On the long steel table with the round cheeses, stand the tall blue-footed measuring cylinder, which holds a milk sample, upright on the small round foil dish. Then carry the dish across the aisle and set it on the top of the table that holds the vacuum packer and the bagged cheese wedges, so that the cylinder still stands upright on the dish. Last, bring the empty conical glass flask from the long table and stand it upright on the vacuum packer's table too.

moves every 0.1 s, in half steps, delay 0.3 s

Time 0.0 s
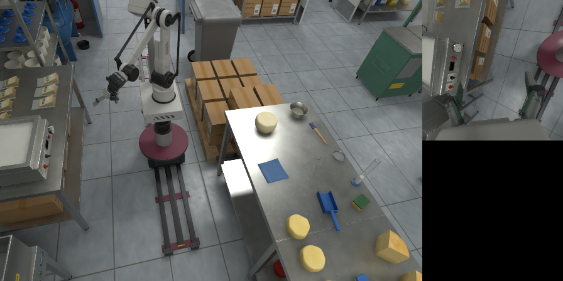C551 R356816572451587508572535560126e444714668

hold
R500496500
R500484500e500484500
R500468500e500468500
R500450500e500452500
R500438500e502446504
R500434500e503444505
R500438500e502444504
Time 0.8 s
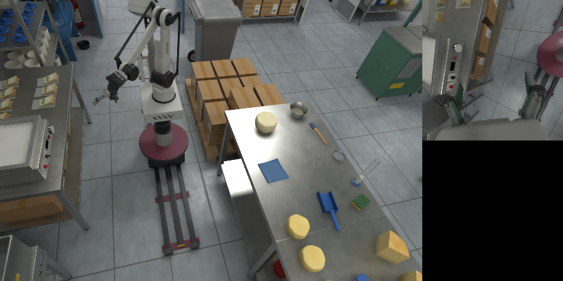C551 R356813572451587508572535560126e444711668

R500442500e500444500
R500442500e500444500
R500444500e500444500
R500446500e500444500
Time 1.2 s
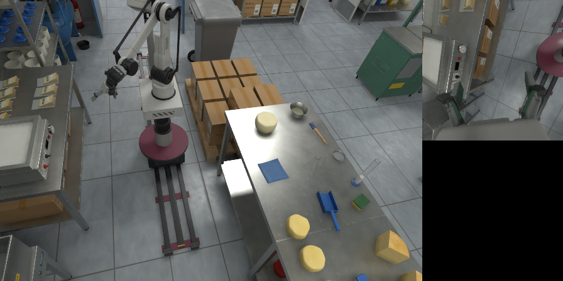C551 R356803572451587508572535560126e444702669

R500446500e499444498
R500446500e500444500
R500450500e498444496
R500464500e497450493
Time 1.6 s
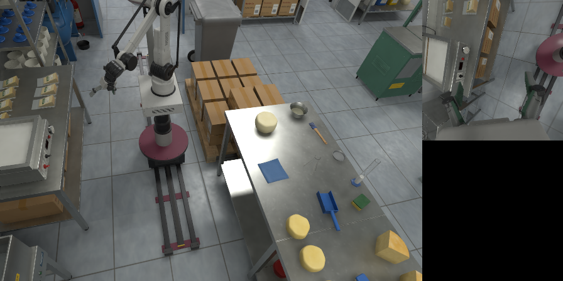C551 R356794572451587508572535560126e444693669

hold
hold
hold
hold
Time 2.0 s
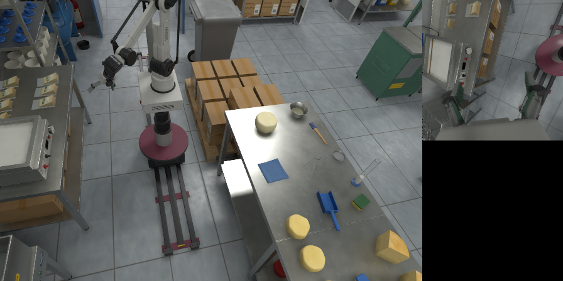C551 R356787572451587508572535560126e444685668

hold
B500498501
B500493503
B500487506
B500481510
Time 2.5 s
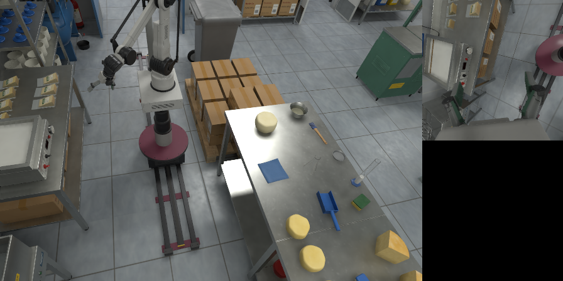C551 R356786572451587508572535560126e444684668

B500475513
B499469515
B498463517
B498458520
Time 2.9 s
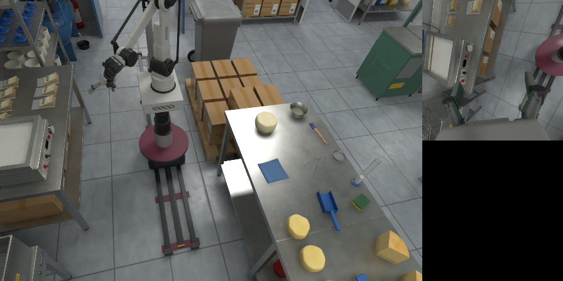C551 R360786564451587507570535562126e446684661

B498453523
B497449525
B495445527
B493440529
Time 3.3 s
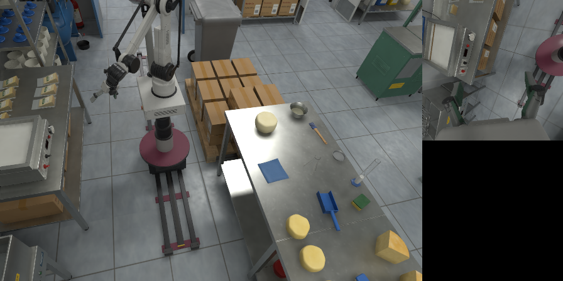C551 R368786545451587504567535566126e449684645

B491436530
B490433532
B488431533
B486430534
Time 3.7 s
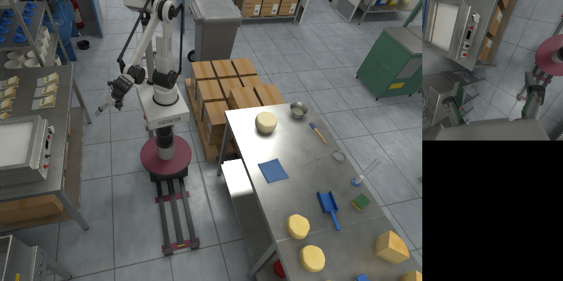C551 R382786516450587500561535571126e454684622

B484428535
B482427536
B479427536
B477428535
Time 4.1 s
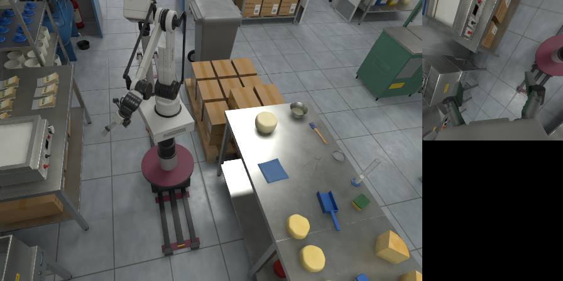C551 R398786482451587496554535577126e460684593

B476428535
B475430535
B473433535
B472436533
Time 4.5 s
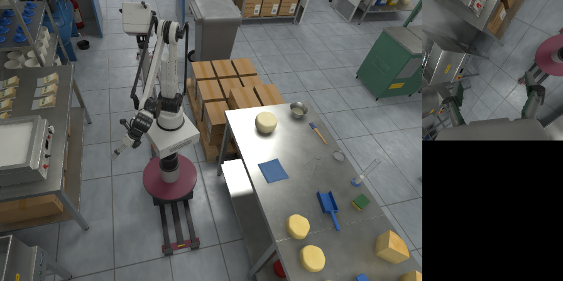C551 R417786446451587490546535582126e466684563

B472438532
B472442531
B472446529
B473450527
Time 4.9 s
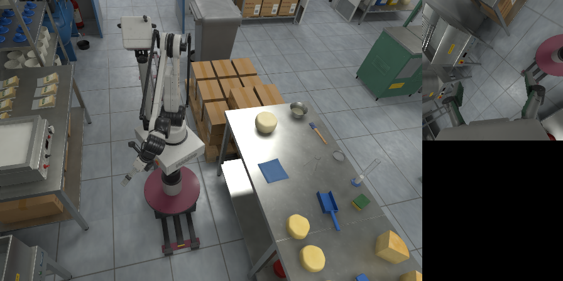C551 R436786413452587486537535586126e472684534

B474455525
B475460523
B478464521
B480468518
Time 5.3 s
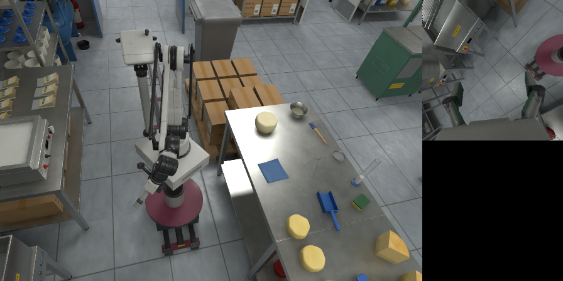C551 R451786386454587482530535589126e477684511

B482474515
B485479512
B489484510
B492488507
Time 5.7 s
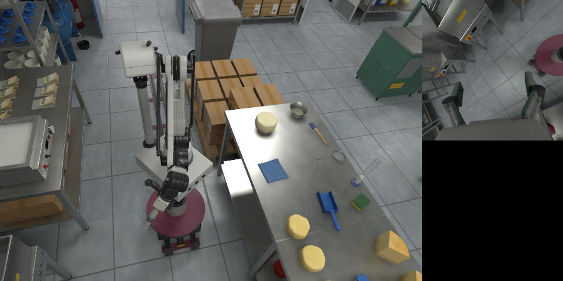C551 R462786368455587479525535590126e480684496

B495493504
hold
hold
hold
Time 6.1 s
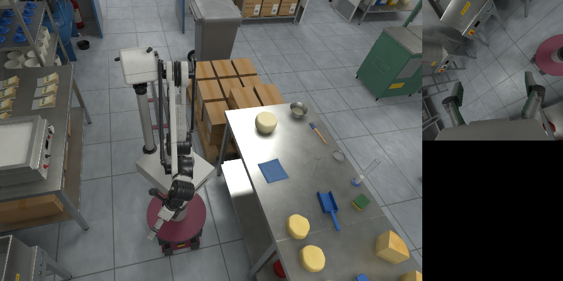C551 R467786360456587478522535591126e481684489

hold
hold
hold
R525500487500490500500
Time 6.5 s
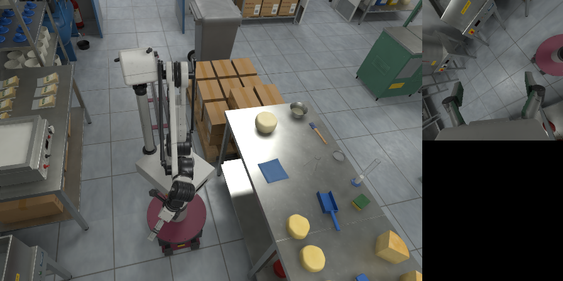C551 R467786360456587478522535591126e481684490

R551502472501480502497
R594502455499464503500
R625504442500452504495
R653504441498444505500
R668504445498440505500
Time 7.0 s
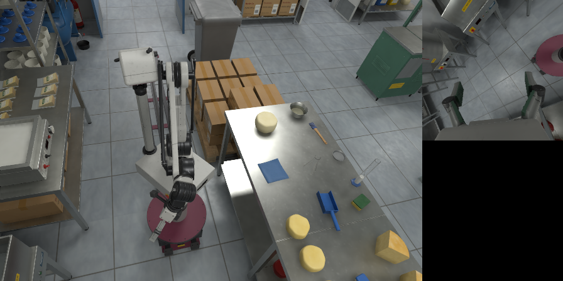C551 R471786358457587475517535592124e481684487

R678504456497438503500
R682504469497436503496
R684504484497436503500
R685506496495436504497
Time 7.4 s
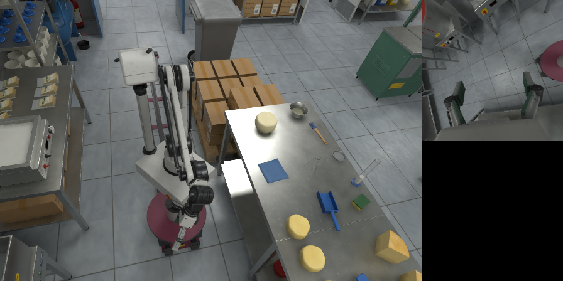C551 R495787348463585463488535593121e482684480

R685506510495438504500
R684504521495438504500
R681504536495438504500
R679504550495438504496
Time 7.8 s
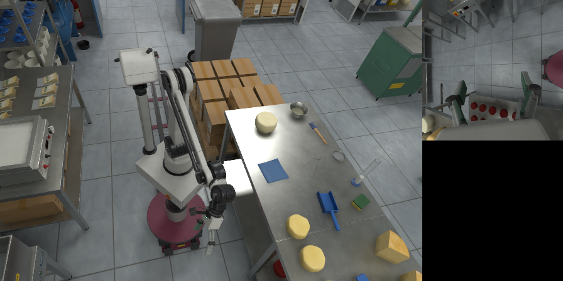C551 R524788346475583451456536582114e484684476

R673504566494440505500
R668504579494440505500
R664504588494440505500
R660504594494440505496
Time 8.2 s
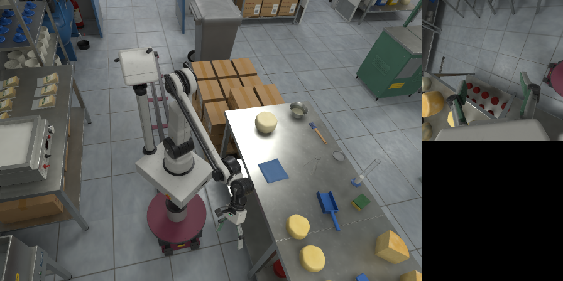C551 R552788351490581443430536562110e487684474

R659504597491440504500
R658506599491440504497
R658506599491442504500
R660506598491442504500
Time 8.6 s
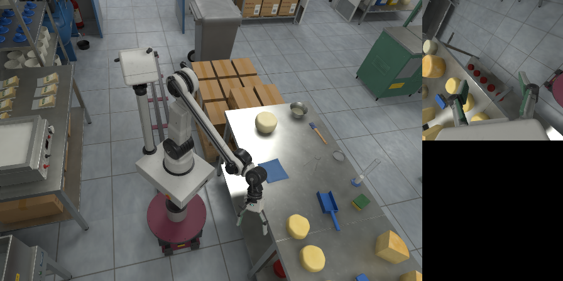C551 R578789365506579439413535536106e489684474

R660504598490444502500
R658504599490446502496
R658504599488446503500
R658504599487448501500
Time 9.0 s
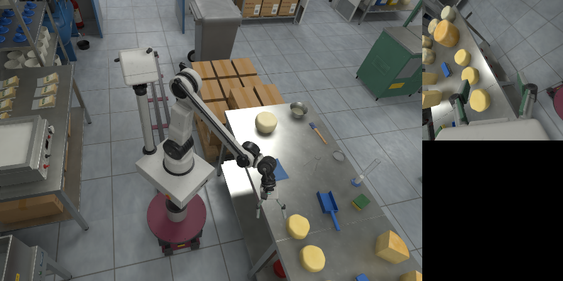C551 R603790380523576439406533505103e494685473

R658504599487448501500
R658504599487450501496
R658504599487452501500
R658504599487454500497
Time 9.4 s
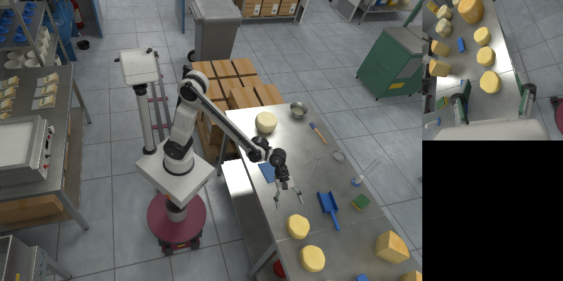C551 R628790396539572443408530476099e504686471

R658504599487454500500
R658504599485456500500
R658504599484458499500
R658504599484458499496
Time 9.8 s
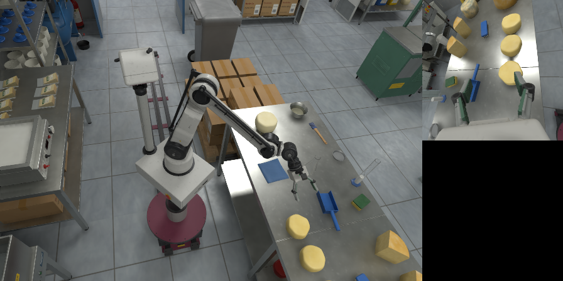C551 R653791411552569449417526451093e516690471

R656504600484460499500
R658502599484460499500
R658504599483462497500
R658504599483464497496
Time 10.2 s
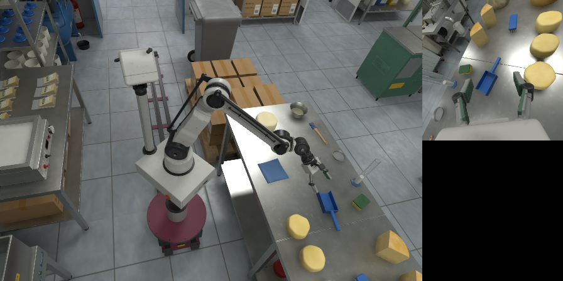C551 R678792427562565456430521432089e531695472

R655504598482464495500
R656504600482466495500
R655504598484466494500
R655504598482468495496
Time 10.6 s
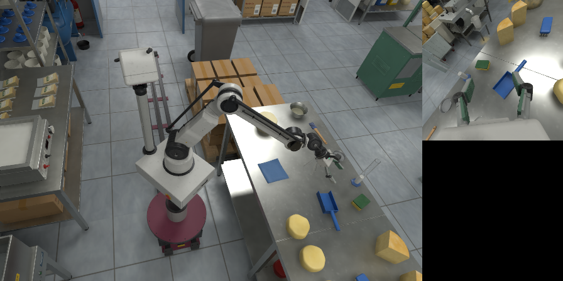C551 R702792443571561464446514417085e546704475

R651504594484470494500
R642502589484472494500
R617502572486478493500
R586502553489482494500
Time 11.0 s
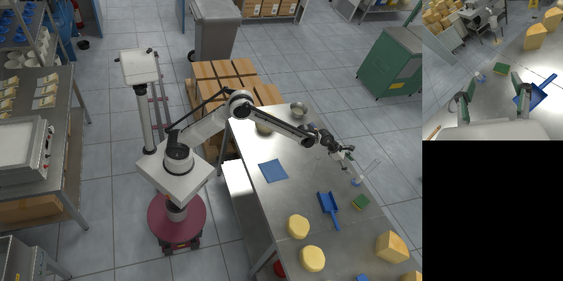C551 R727793458578556472461507408081e562717479

R552500531
R526500514
R511500506
hold
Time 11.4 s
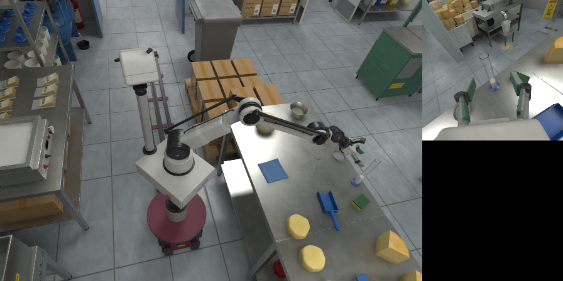C551 R745793470582552477473500404081e571728482

hold
hold
R518510496500500500496
R536520492500500500493
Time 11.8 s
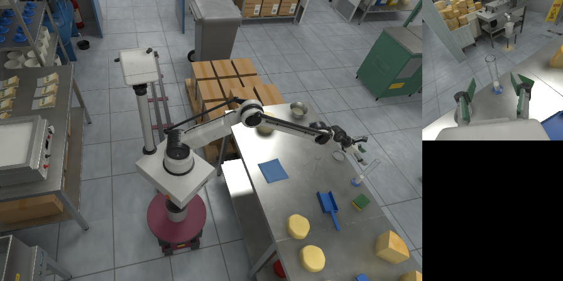C551 R747793471583551478474500403081e572730482

R556532488
R568540484500500500495
R573542482
R573542482
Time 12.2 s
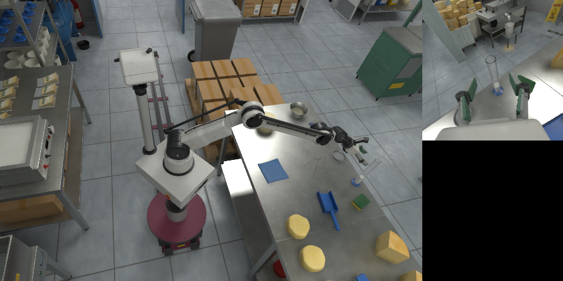C551 R752796470583552478474500403074e576735481

R564538482
R551530486
R533520491
R518512496500500500497
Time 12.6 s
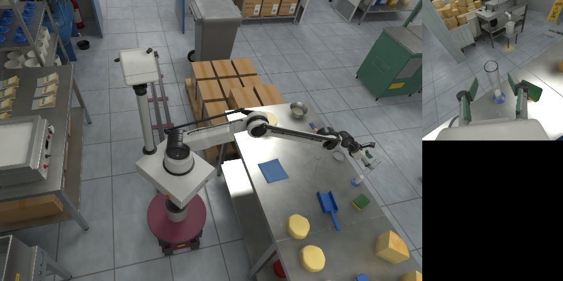C551 R763802467583552478474500403070e585752480

hold
hold
hold
hold
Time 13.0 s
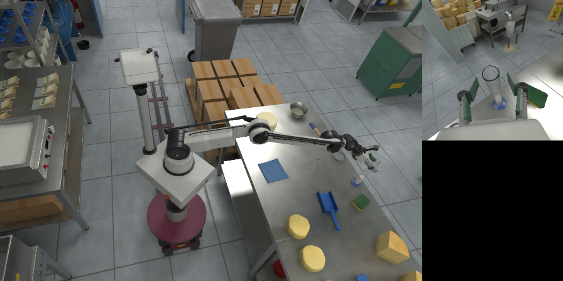C551 R767805466583552478474500403067e588761480

hold
hold
R500500500500500500460
R500500500500500500460
R500500500500500500460
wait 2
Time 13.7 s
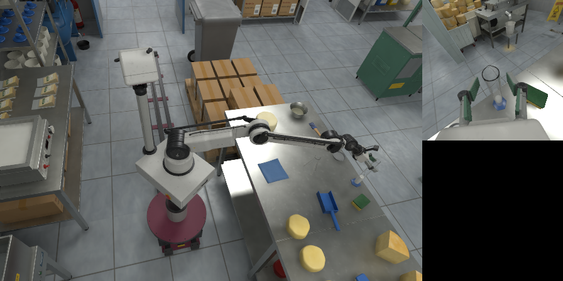C551 R767805466583552478474500403054e588761480

hold
R500486500
R499462503500498500495
R495434518
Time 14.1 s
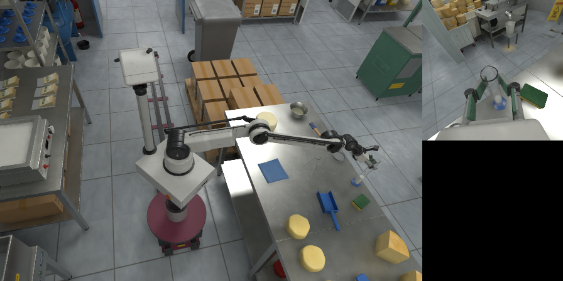C551 R767805466583552478474500403028e588761480

R484414542499494498500
R473420576499492498500
R462444605499488498500
R456474624500486500500
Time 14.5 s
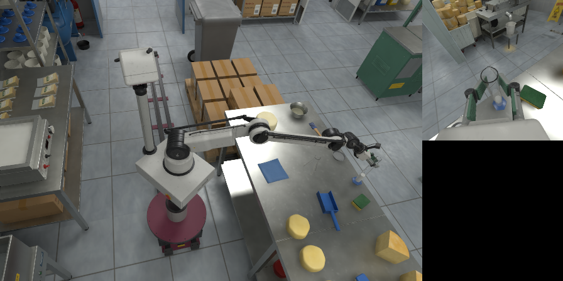C551 R767797468583552479475500403027e587757480

R454498635500484500500
R452510636500484500500
R453518634500484500500
R458520620501484502500
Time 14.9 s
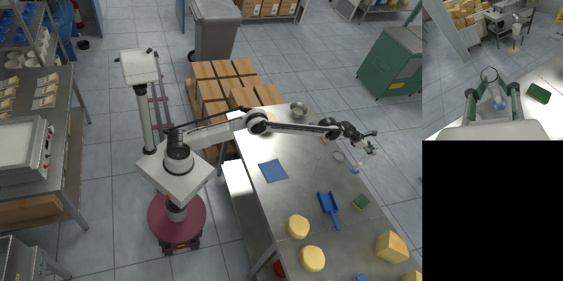C551 R760790486585551485482500402026e581744487

R466518595501488502500
R477512565501490502500
R486506537
R493502519
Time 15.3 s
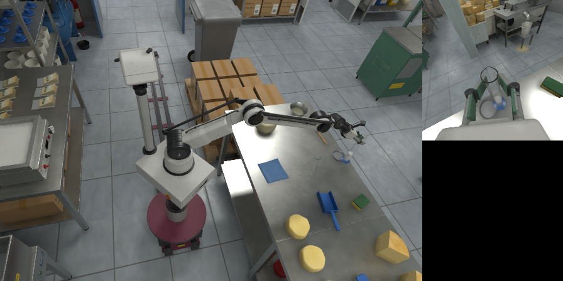C551 R754793506585551492490500400026e576737493

hold
hold
hold
R505510520
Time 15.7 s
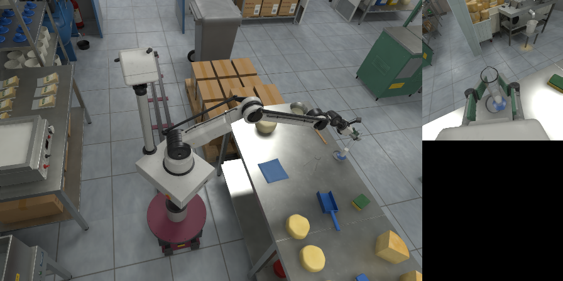C551 R752794510585552494493500400026e575736494

R509520540
R514536549
R512546541
R507546525
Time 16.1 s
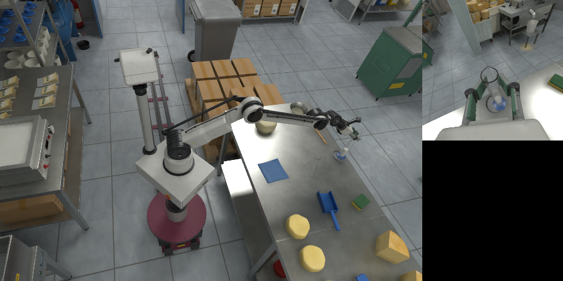C551 R752795513585552494493500400026e576737496

R502540514
R501526506
hold
hold
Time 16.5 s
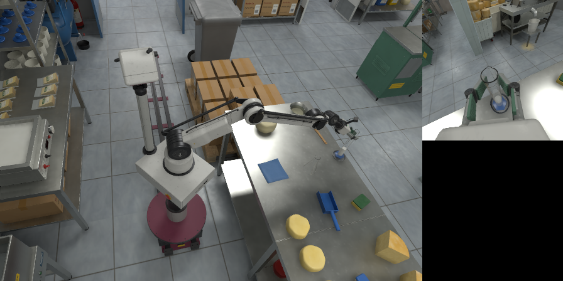C551 R754802518585552494493500400026e579742498

hold
R500504500500500500540
R500504500500500500540
R500504500500500500540
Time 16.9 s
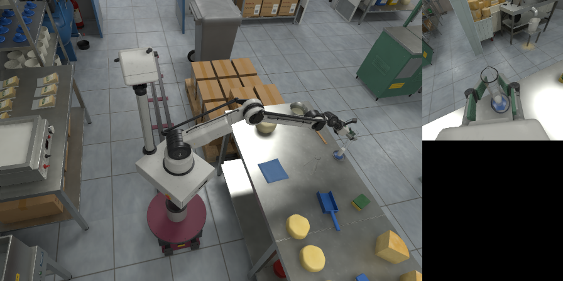C551 R754804518585552494493500400026e579743498

R500500500500500500532
hold
hold
hold
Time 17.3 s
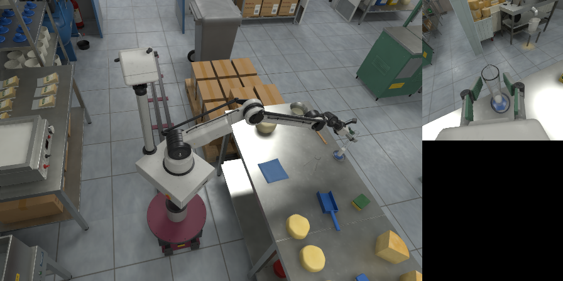C551 R754804518586551494493500400064e579743498

hold
R489506501500502500516
R468516502501504502500
R449538504500508504528
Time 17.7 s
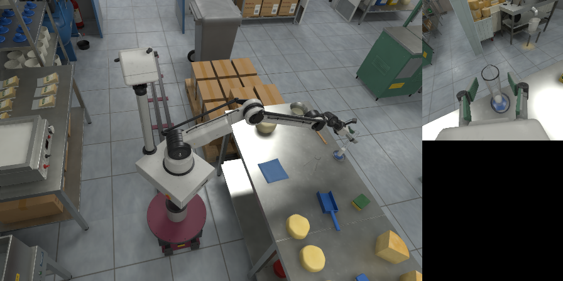C551 R754804518586552494493500400069e579743498

R435566503501510506500
R443594504502512508513
R463618501502512508500
R484628503502510508500
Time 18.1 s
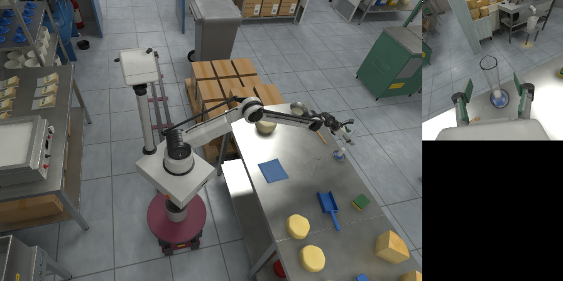C551 R748809519585553491490500401103e576739499

R501632502501508506500
R507618501500506504500
R507594501500504504500
R504566500
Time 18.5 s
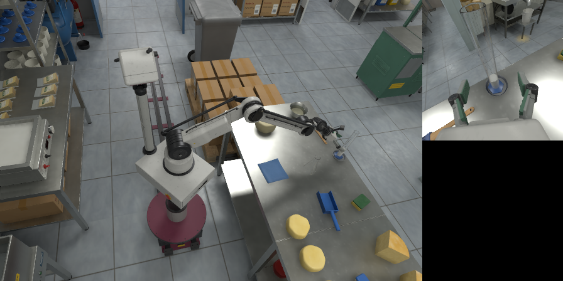C551 R743828519582556487484501401105e579745502

R503538501
hold
hold
hold
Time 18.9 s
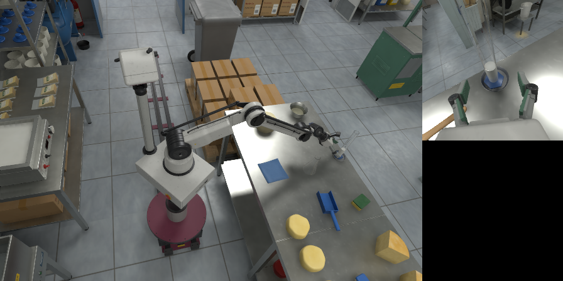C551 R744841519581557486482500402105e583753503

hold
R515516495500498500500
R529532491500494500500
R545550488500492500500
R550556488500490500500
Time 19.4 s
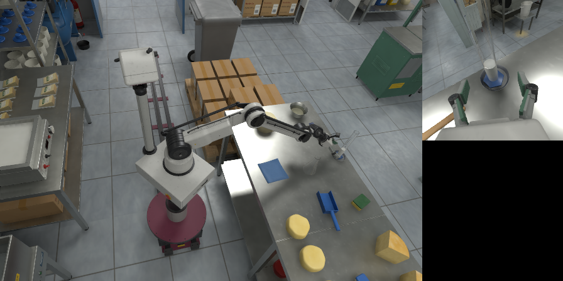C551 R744842519581557486482500402105e583754503

R544552491500490500500
R534546493
R522530494
R510516498
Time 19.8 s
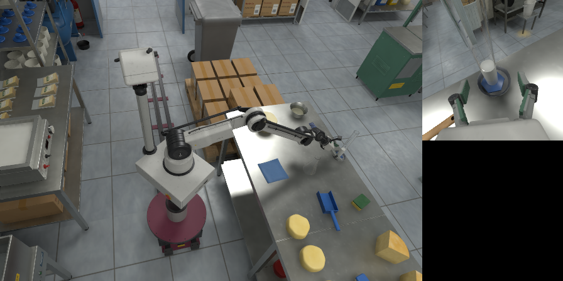C551 R751849518581557489487500401105e588766501

hold
hold
R502504499500498500490
R502504499500498500490
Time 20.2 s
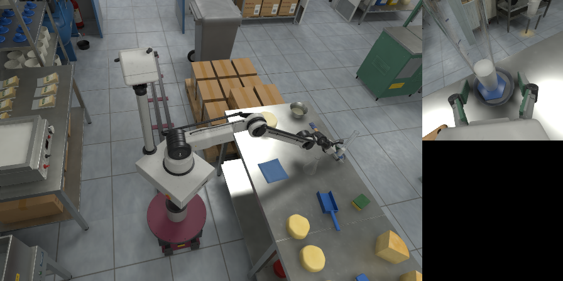C551 R754853517581557491489500401105e589771500

R502504499500500500490
R502506499500500500472
hold
hold
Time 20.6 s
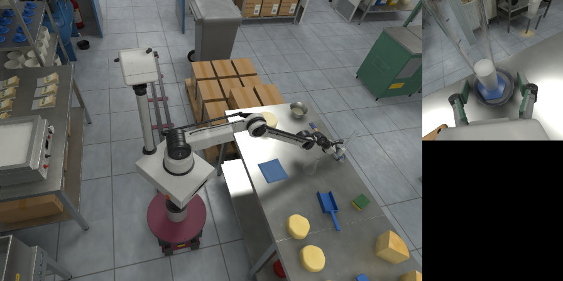C551 R754853517582557491489500401098e589770500

hold
hold
hold
hold
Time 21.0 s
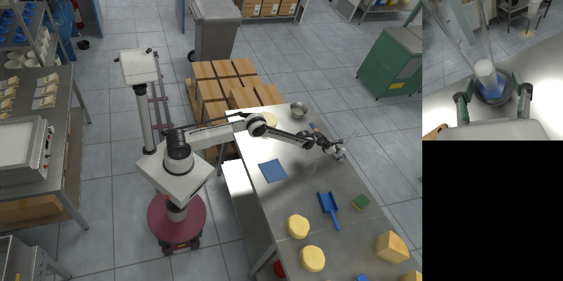C551 R754853517582557491489500401086e589770500

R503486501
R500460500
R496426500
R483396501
